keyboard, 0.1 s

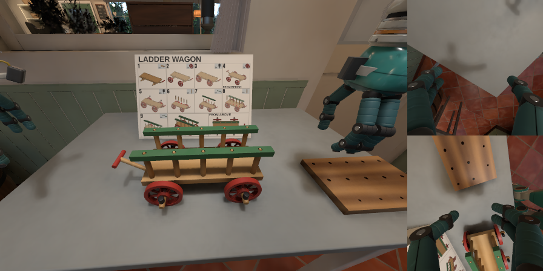R 262 155 224, -2 100 0, -20 0 -98, 59, tips 0 -39 145, 12 38 147, -12 37 146. L -396 169 223, 0 100 1, 58 0 -82, 118, tips 0 69 145, 12 -67 147, -12 -67 147. Base. Head -3 36. Camera 1051, 0 58 81, 100 0 0

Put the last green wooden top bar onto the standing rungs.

R> d6 f7 s1
